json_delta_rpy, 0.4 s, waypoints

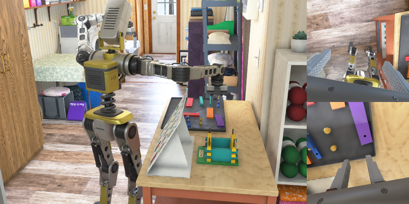R 215 -582 140, -1 0 -100, 41 -91 0, 34. L 381 134 403, 0 0 -100, 0 -100 0, 110. Base. Camera -1462 -1214 797, 80 50 -34, 52 -85 -3

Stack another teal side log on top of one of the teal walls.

{"right": {"position": {"x": 123.5, "y": 86.6, "z": -22.1}, "rotation": {"roll": 0.1, "pitch": -0.5, "yaw": 0.9}}, "left": {"position": {"x": 0.0, "y": -0.1, "z": 0.4}}, "base": {"forward": -0.1, "left": -0.1, "turn_left": 0.0}}
